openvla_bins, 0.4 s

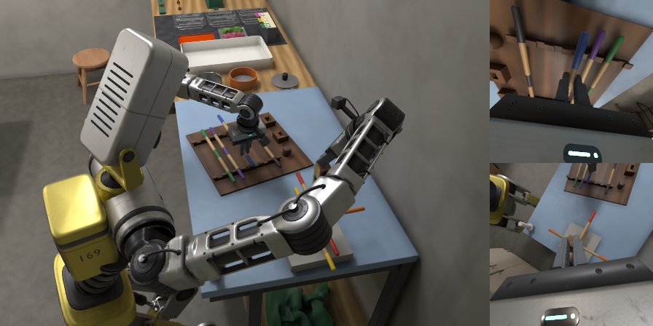R 190 -9 1028, -43 40 81, 59 -55 59, 8. L -3 -41 1421, -9 59 80, -91 28 -31, 10. Base. Camera 1005, 0 -74 -68

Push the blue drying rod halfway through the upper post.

128 128 128 128 128 128 0 126 113 101 130 157 145 1 128 128 128
